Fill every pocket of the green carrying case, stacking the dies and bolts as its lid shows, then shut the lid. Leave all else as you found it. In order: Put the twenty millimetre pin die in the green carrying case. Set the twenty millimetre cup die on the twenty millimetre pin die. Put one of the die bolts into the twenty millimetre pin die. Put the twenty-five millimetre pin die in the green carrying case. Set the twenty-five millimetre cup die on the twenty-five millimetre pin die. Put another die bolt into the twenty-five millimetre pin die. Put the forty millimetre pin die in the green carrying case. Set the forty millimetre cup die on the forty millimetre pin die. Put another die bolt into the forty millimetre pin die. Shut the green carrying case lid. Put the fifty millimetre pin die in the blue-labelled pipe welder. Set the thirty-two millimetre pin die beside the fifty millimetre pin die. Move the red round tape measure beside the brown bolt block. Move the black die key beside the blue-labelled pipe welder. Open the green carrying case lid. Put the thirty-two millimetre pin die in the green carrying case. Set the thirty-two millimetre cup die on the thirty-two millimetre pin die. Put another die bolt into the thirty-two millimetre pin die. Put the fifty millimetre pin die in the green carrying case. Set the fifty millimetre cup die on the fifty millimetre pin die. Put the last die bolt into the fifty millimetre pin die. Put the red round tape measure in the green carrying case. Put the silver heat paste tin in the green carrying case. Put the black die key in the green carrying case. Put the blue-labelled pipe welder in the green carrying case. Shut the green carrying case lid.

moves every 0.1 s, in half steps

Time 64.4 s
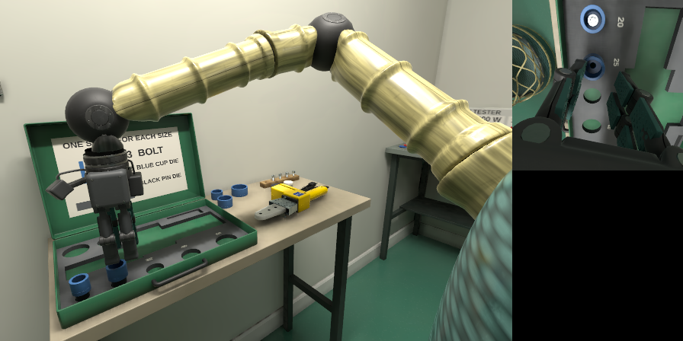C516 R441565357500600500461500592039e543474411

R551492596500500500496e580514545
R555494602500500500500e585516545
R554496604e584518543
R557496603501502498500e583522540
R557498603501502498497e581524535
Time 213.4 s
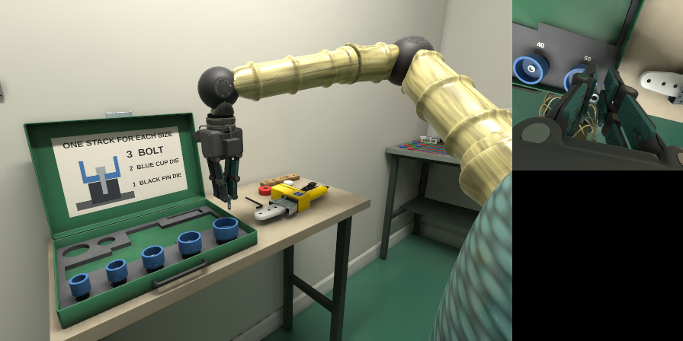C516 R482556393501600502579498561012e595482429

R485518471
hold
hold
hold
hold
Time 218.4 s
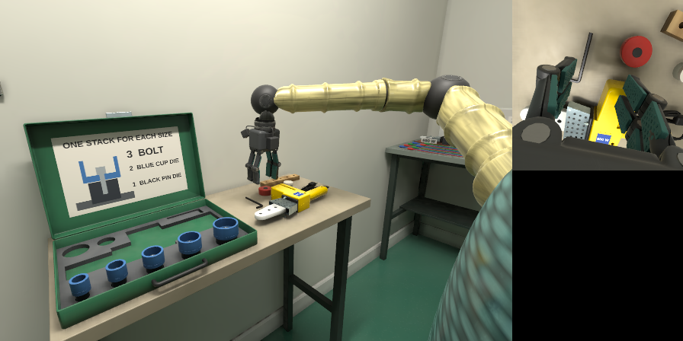C516 R506563453495600505579501561065e627505435

R534526585504500502500e526528501
R522530560e516524503
R510520529504500500500e508512502
hold
hold
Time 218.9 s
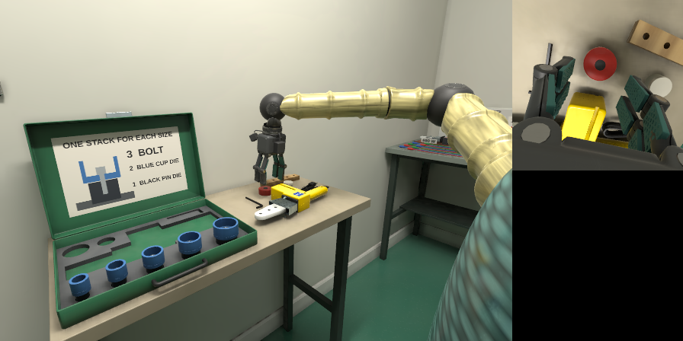C516 R511568464494600507579500561066e632510435

hold
R498524499
R499548497
R501550498
R500536500
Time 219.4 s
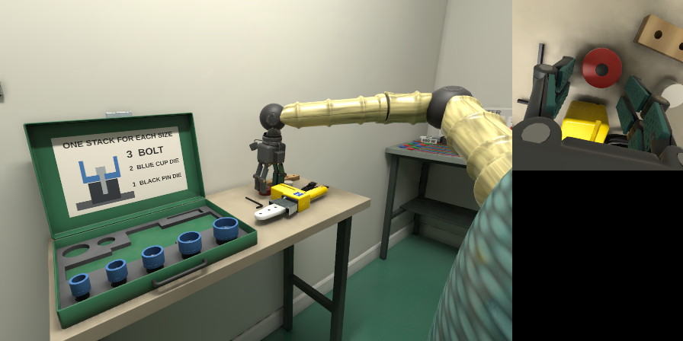C516 R511577464495600507579500561066e631512435

R499518497
hold
hold
R500498500500500500460
R500500500500500500460
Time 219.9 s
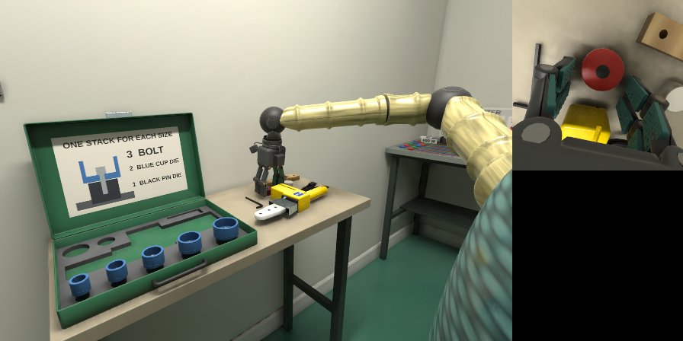C516 R511579464495600507579500561058e631512436

R499500497500500500460
R499498497500500500460
R498498499500500500490
R500498500500500500490
R501500498500500500490
hold
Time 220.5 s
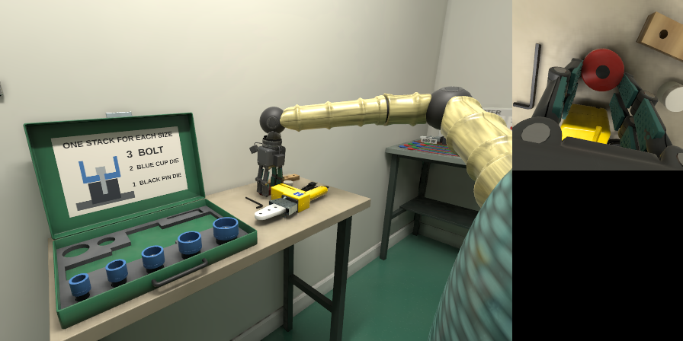C516 R511579464494600507579500561047e631512436

hold
hold
hold
R495472496500498500500
R486444487500496500500e492486498
R464432465502490501500
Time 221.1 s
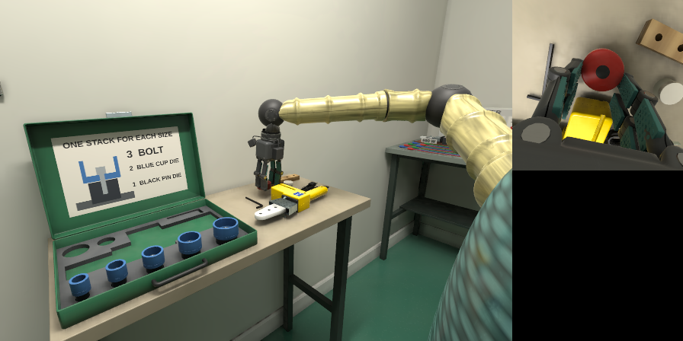C516 R509571462494600507578500563047e631511435

R439440442502486501500
R423456425502482501500
R418474418502482501500e435460502
R417490415501482503500e430468502
R417500415501480503500e428468498
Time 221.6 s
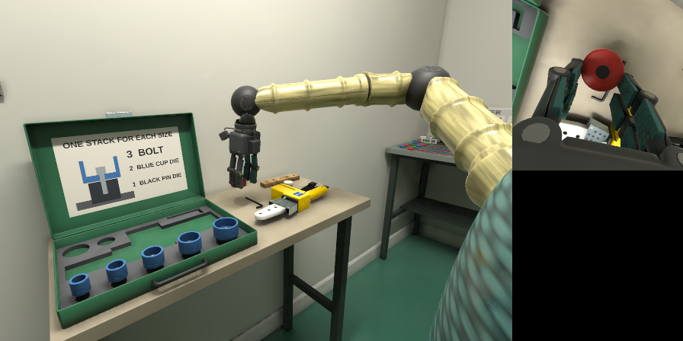C516 R488563441492599508566499575047e614499435

R417500413501480503500e424468497
R416498413501482503500e420470495
R414498416500482504500e419472492
R413500418500480504500e416476490
R414500416501480503500e411478486
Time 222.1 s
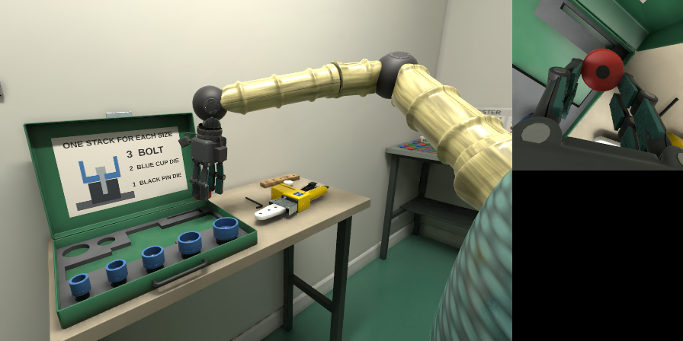C516 R464563418489599507551500586047e591490433

R413500418501482503500e409480482
R412500420500482504500e409484481
R410498419500480504500e408486478
R409500421502480505500e406490474
R408500424502482505500e405494472
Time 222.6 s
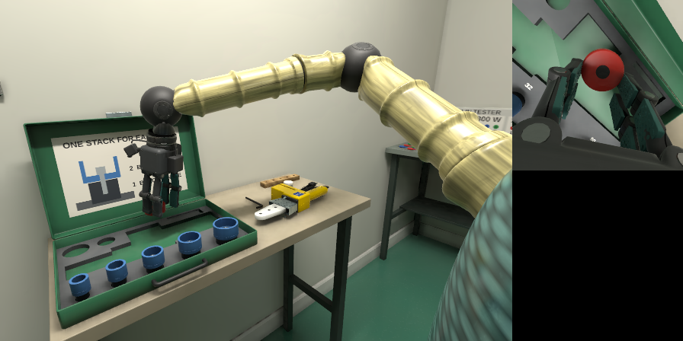C516 R440563396485599506535499594047e565486427

R406500428500482504500e405498467
R402500431500482504500e404502465
R400500436500482504500e403508462
R398504444500480504500e406514461
R407522462500482504500e415526468
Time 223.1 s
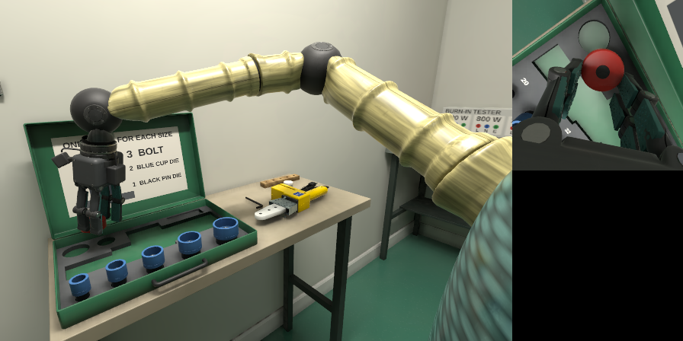C516 R413564379482598503518500598047e538487417

R423538480501486503500e431534478
R454544493501492503500e460530492
R482540500e484520501
R498522504
hold
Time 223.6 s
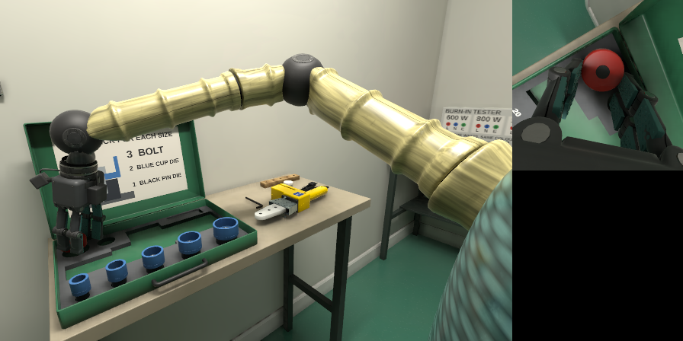C516 R405573377481598503513500599047e527493414

hold
hold
R500502500
R500506500
R500510500
R500510500
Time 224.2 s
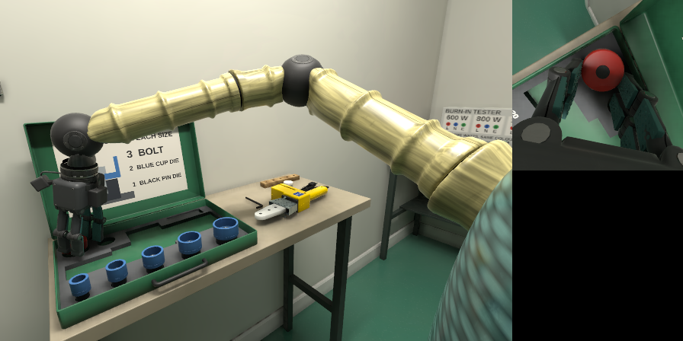C516 R405575377481598503513500599047e527493414

R500510500
R502508501
R504504500
R504502500499500497500
R500500500499500493500
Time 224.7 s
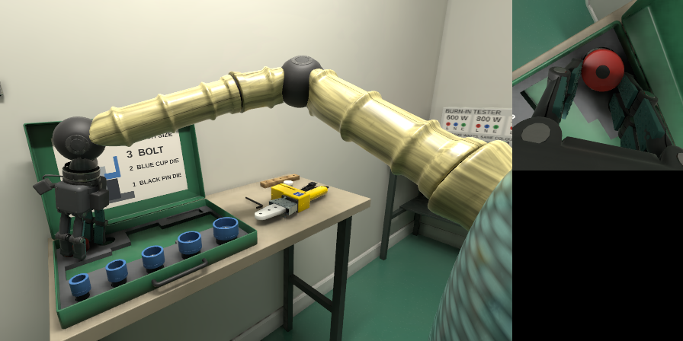C516 R406576377482598502513500599047e527494414

R496502498499500488500
R496504498499500488500
R496504498500500491500
R499502502501500494500
R500502500499500497500
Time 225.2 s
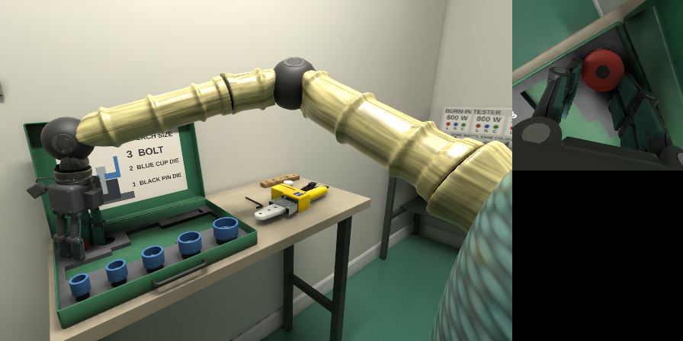C516 R405577377491600502513500599047e523495411

R500502500
hold
hold
R500502500501500498510
R500502500500500500508
